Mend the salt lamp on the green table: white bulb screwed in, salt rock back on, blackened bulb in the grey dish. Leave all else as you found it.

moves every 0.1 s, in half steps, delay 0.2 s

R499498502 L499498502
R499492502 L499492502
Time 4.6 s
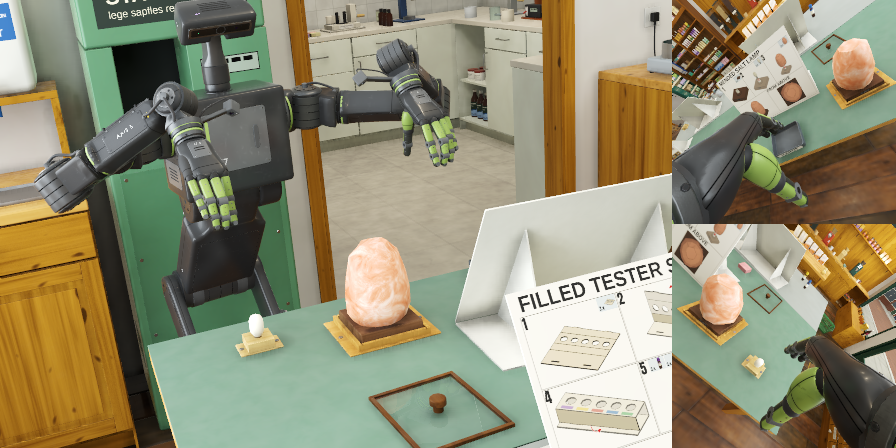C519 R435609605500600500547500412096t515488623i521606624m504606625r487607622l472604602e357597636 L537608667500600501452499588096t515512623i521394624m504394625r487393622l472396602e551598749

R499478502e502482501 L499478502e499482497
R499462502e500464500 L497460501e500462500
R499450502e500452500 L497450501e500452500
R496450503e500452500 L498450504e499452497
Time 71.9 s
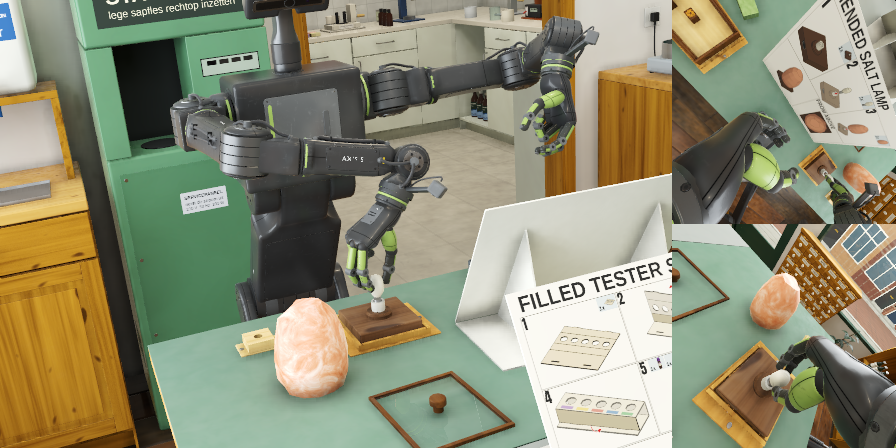C519 R504644591500600500415500447028t515526624i524569625m506569625r490543556l478541552e452582605 L587595631425545452446416507040t515481624i523426625m507426625r490460566l479461560e599577728

R496498501501418498500r500500504e455466482
R495498503501400498500r500500502l500500502
R495498503500392500500r500500502
R497496501500390500500r500500502
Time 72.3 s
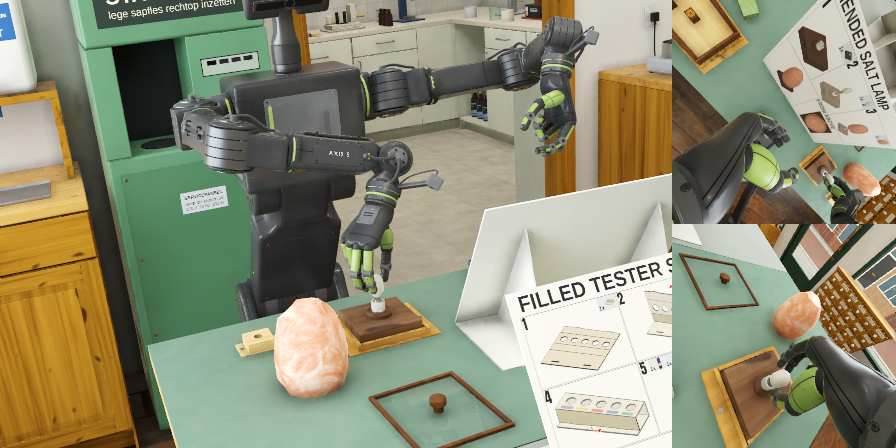C519 R504644591500600500457500410034t515522624i524571625m506571625r490541562l478540556e442576601 L587595631425545452446416507040t515481624i523426625m507426625r490460566l479461560e600578728

R497498501500390500500r500500502l500500502
R496498501499388497500r500500502
R496496501501390498500e406490493
R496496501501398498500l501500501
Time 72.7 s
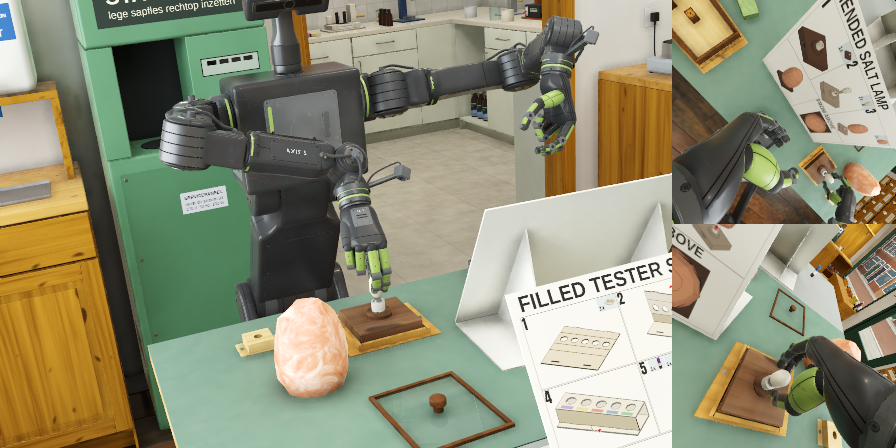C519 R504644591499600500537500407034t515522624i524571625m506571625r490541564l478540558e422574598 L587595631424545452446416507040t515481624i523426625m507426625r490460566l479461560e600578727

R497498501501410498500r500499501e449486503
R497502501501418498500
R499496497501430498500l500499501
R497496497501438498500
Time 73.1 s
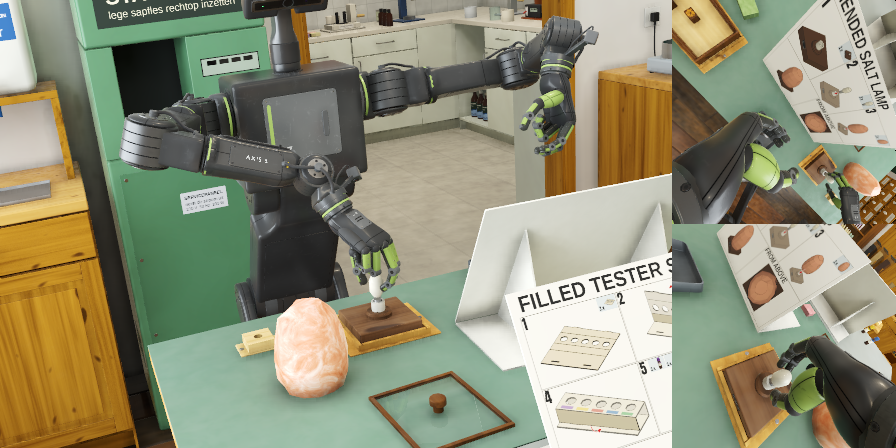C519 R504644591499600500588501453034t515522624i524571625m506571625r490540566l479540559e410570599 L587595631425545452446416507040t515481624i523426625m507426625r490460566l479461560e599577728

R497496497499444497500
R499498497498442499500e493548496
R498498499500436500500e500580494
R498500499500432500500e509594499
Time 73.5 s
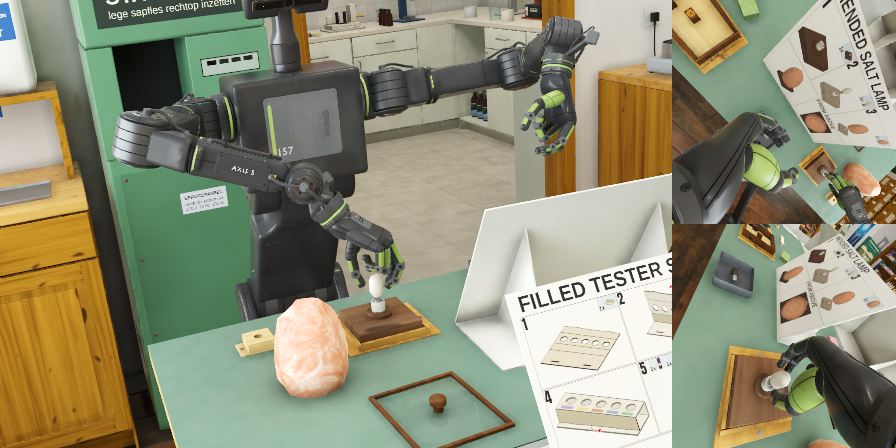C519 R504644590500600500600500496034t515522624i524571625m506571625r490540566l478539560e408574598 L587595631425545452446416507040t515481624i523426625m507426625r490460566l479461560e599577728

R498498499499428497500e525584502
R497498501501418498500t500504500i499498500m500498500l501500499
R497500501500412500500i500496500m500495500l501500500
R499498502498426499500m500497500
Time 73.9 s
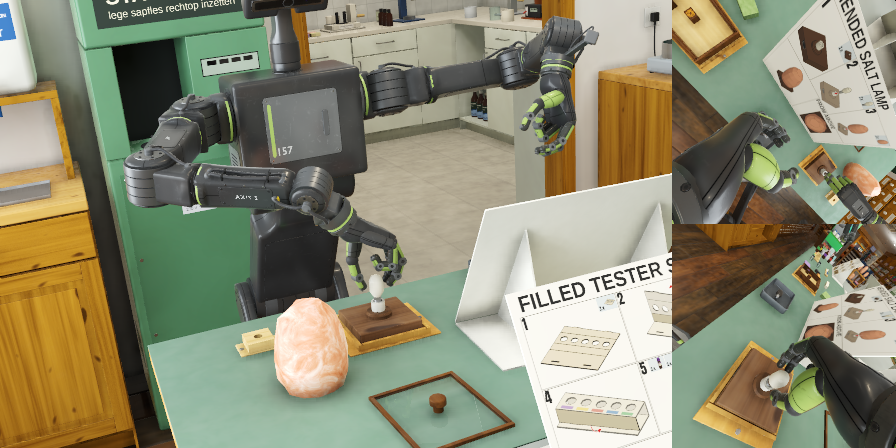C519 R504644590500600500588500548033t515523624i524571625m506571625r490540566l478539560e413590598 L587595631425545452446416506040t515481624i523426625m507426625r490460566l479461560e599577728

R497498501498448499500t501512498i499494499m500494498r500500499l500501499
R496498501500472500500t500503500i500496500m500496500r500500501l500501500
R496498501500490500500t500497500i500496500m500496500
Rt500503499i500498500m500499500r500500501
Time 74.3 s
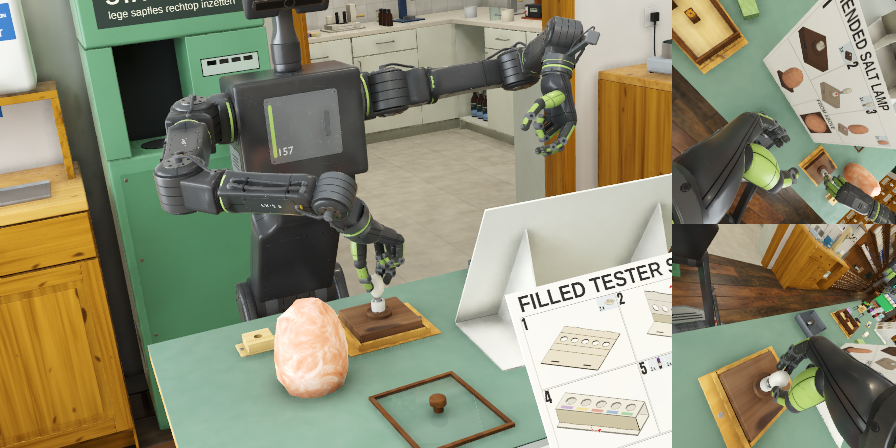C519 R504644590500600500561500579021t515529624i523566625m506565624r490540565l479539559e424592599 L587595631425545452446416507040t515481624i523426625m507426625r490460566l479461560e599577728

Rt502518495i499493498m500494497r500500497l500500498
R497498501t503530489i498487495m500488494
Rt503531487i498485494m500486493r500500497l501500497
R497498501500510500500t503531487i497484494m499485493r500500497l501501498
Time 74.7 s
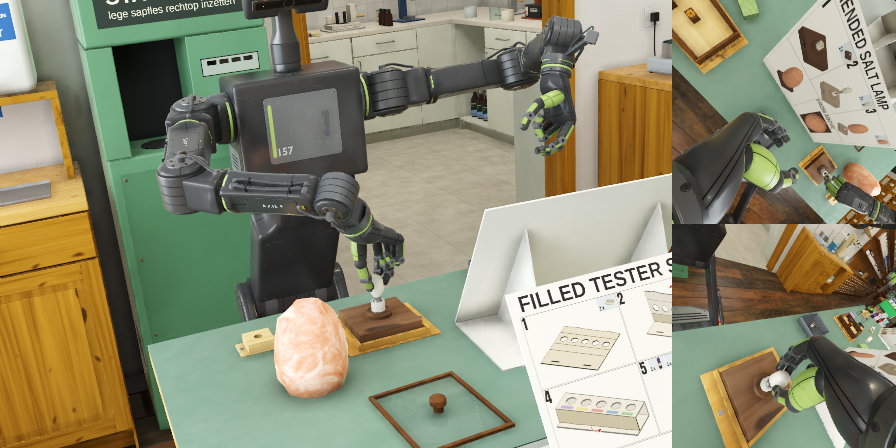C519 R504644590500600500560500580018t515531623i524564625m506564624r490540564l479540558e424592599 L587595631425545452446416507040t515481624i523426625m507426625r490460566l479461560e599577728

R497498503500528500500m499485494r500500497l501501498
R497498503498552499500r500500497l500500498e453492496
R497498501500576500500t504529488i498485495m500486494r500500497l500500498
R497498501500584500500t503528488m500487494l500500498e435466498
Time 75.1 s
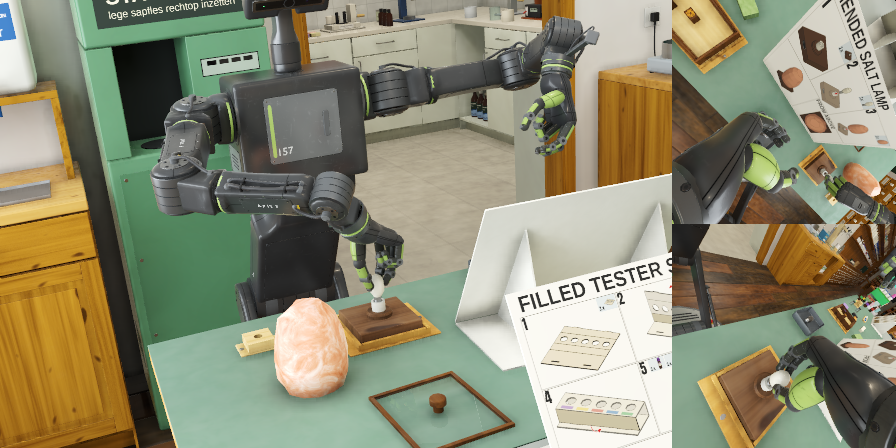C519 R504644590500600500576501566017t515531623i523564625m505563624r490540561l479540555e418592598 L587595631424545452446416507040t515481624i523426625m507426625r490460566l479461560e599577728

R497498501500578500500t503527489i498486495r500501497l500501498e457436497
R499498502500572500500t503526490m500487495l500501498e477414499
R497498501500566500500t503525491i498487496m500488496l500501498e493418502
R497498501501560498500t502524491r499501499
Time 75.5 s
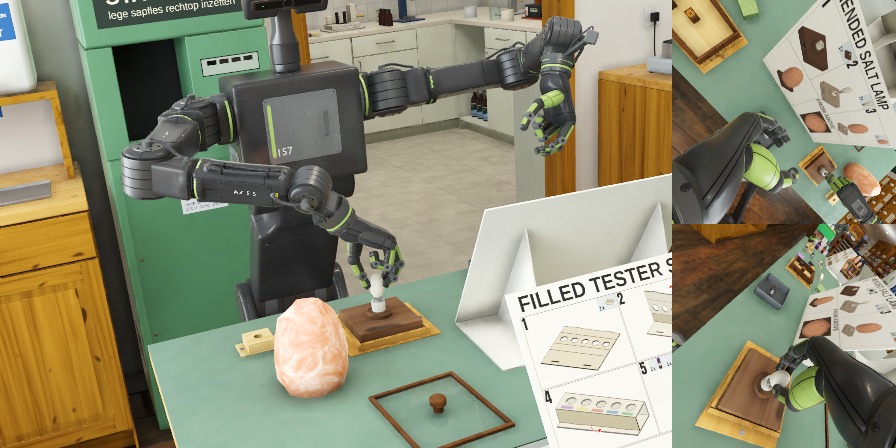C519 R504644590499600499599501513017t515531623i523564625m506564624r490541558l479541553e408579598 L587595631425545452446416506040t515481624i523426625m507426625r490460566l479461560e599578728

R497498503503556499500e513438506
R497500503502556501500t502523491i498488496m500489495r500501499
R497500503502558501500t502522492r500501499
R497500503500568500500t502521492i499489496m500490495
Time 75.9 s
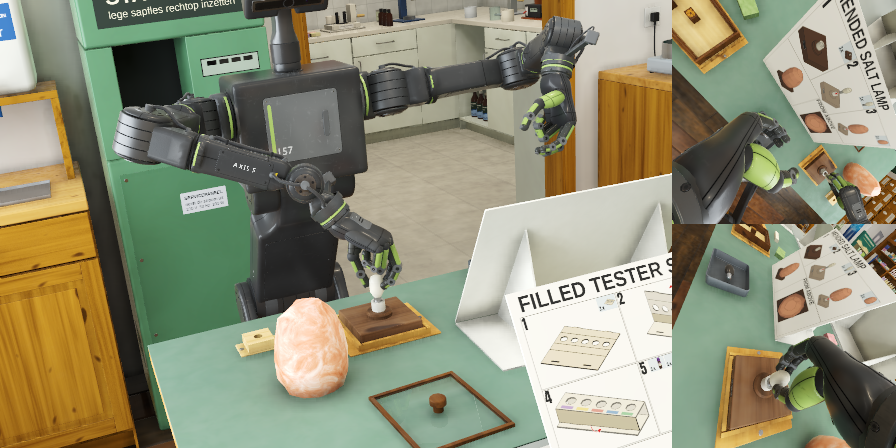C519 R504644590500600500596500471017t515531623i523564625m506564625r490542557l478542551e410566599 L587595631425545452446416507040t515481624i523426625m507426625r490460566l479461560e599577728

R499500502500576500500r500501499
R499498502500586500500t502522492i498488496m500489495e549512497
R499498502500600500500t503524491m499488495
R499500502500608500500t503525491i497487496m499487495e589508505
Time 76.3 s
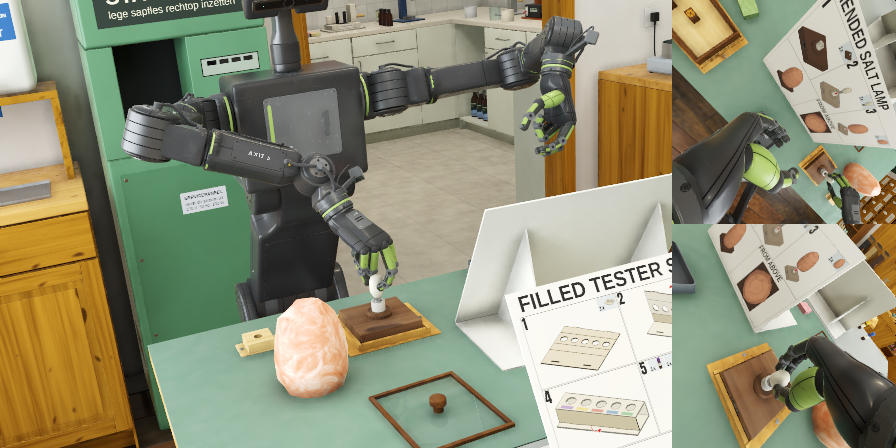C519 R504644591500600500566500425017t515531623i524564625m506564624r490543556l478542551e416568598 L587595631425545452446416507040t515481624i523426625m507426625r490460566l479461560e599577728

R499500502502612501500
R498500499501614503500t503525490
R497500501501616503500e596530520
R496500501501612503500t502516495i499492497m500493497
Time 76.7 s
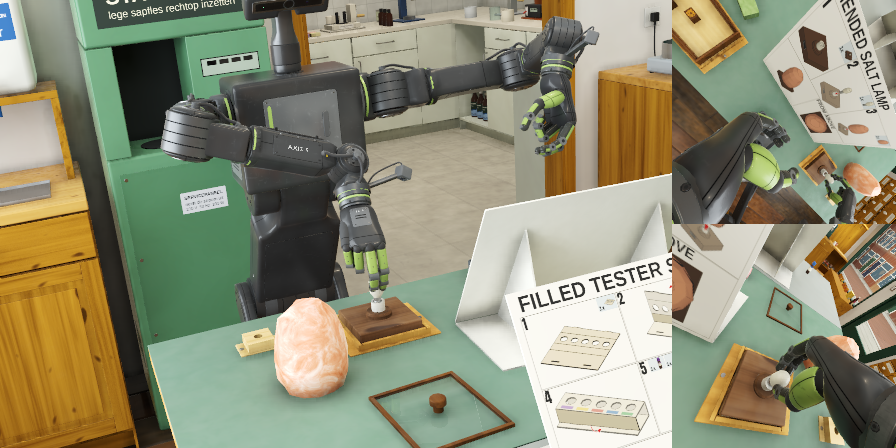C519 R504644590501600500491500400017t515531624i523563625m505563624r490543556l478542551e435572600 L587595631425545452446416507040t515481624i523426625m507426625r490460566l479461560e600578728

R496500501502604501500t500503500i500499500m500499500
R497500503502590501500t500498500i500502500m500502500
R497500503502570501500t500497500i500504500m500504500e543540518
R495500503502538501500t500494500i500507500m500506500r500499501l500499501 Le500504500
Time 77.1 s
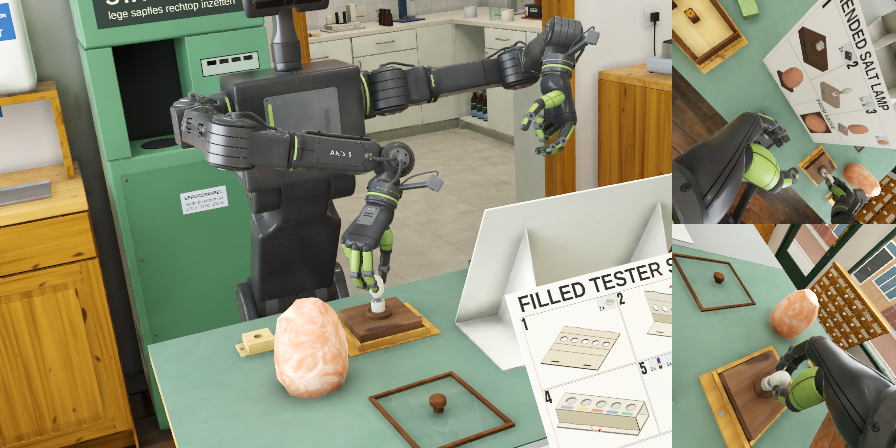C519 R504644590500600500425500434020t514529624i524565625m505565625r490543556l478542551e449579604 L587595631425545452446416507040t515481624i523426625m507426625r490460566l479461560e599577728

R495498503500498500500t501493500i500506500m500506500r500497503l500498504e502512501
R497496503498460499500t501495500r500498506l500499503e486486491
R497502503500428500500i500501500l501499505
R497496501500408500500m501500500r500500503l501499504e454462481
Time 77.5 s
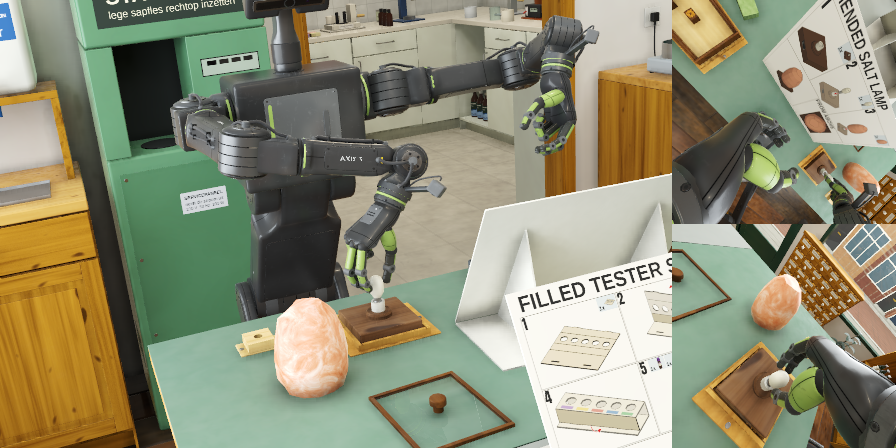C519 R504644591500600500423500437034t515522624i524571625m505571625r490540559l478540554e449581604 L587595631425545452446416507040t515481624i523426625m507426625r490460566l479461560e599577728

R495498503500396500500r500500502l501499504
R495496503501392498500m501500501r500500502l500500502
R495498503501388498500r500500502l500500502
R497496501501388498500r500500502
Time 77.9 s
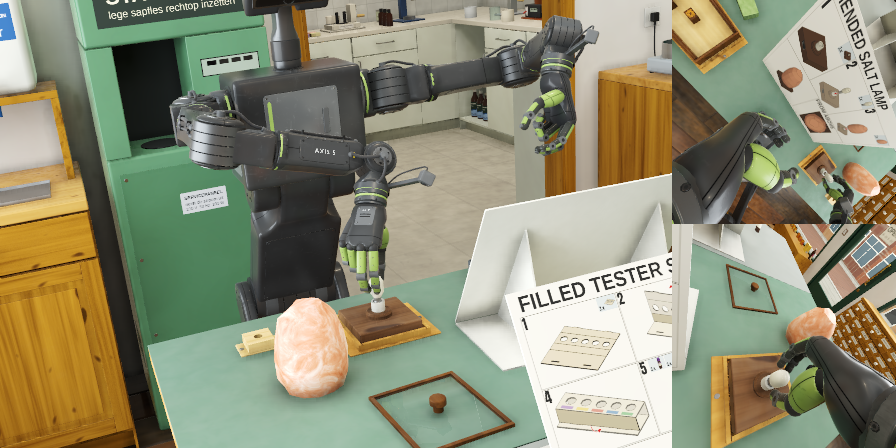C519 R504644591500600500486500401034t515522624i524571625m506572625r490540563l479539558e435574600 L587595631425545452446416507040t515481624i523426625m507426625r490460566l479461560e599576728

R497496501500390500500r500500502
R496498501499394497500e416490499
R496498499499404497500
R497498501501412498500
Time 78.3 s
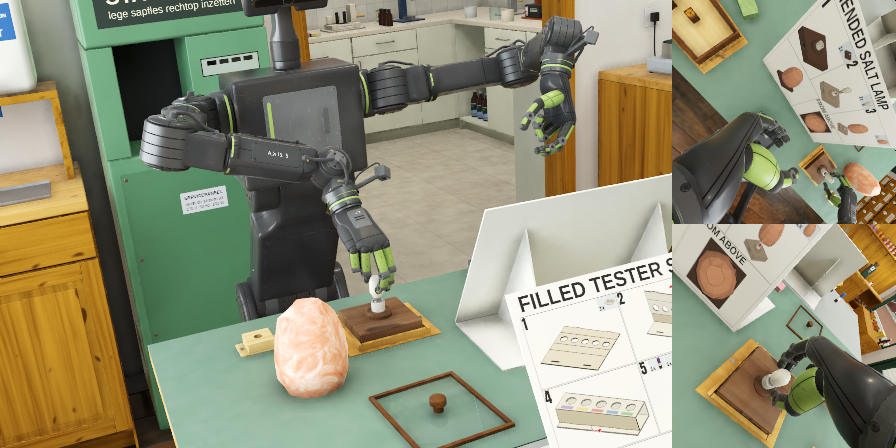C519 R503644591499600500563500422035t515522624i524571625m507572625r490540565l479539560e416572598 L587595631425545452446416507040t515481624i523426625m507426625r490460566l479461560e599577728

R498494499501424498500
R497496497501436498500
R499496496501442498500
R499498497500442500500
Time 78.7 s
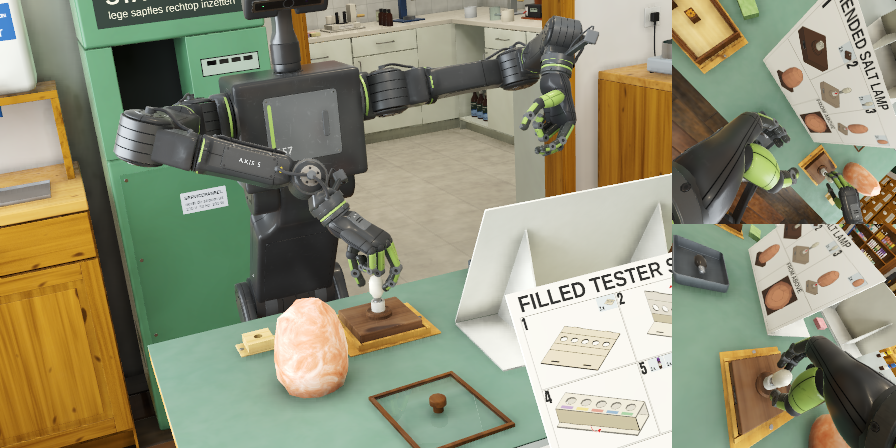C519 R503644591499600500595501469035t515522624i524571625m507572625r490540566l479539560e409569599 L587595631425545452446416507040t515481624i523426625m507426625r490460566l479461560e599577728

R498498499498438499500e495564494
R498498499498434499500e499594496 Le503500499
R496498499501430498500e515596498
R498498499501424498500t500511501i500489501m500489500e537572501
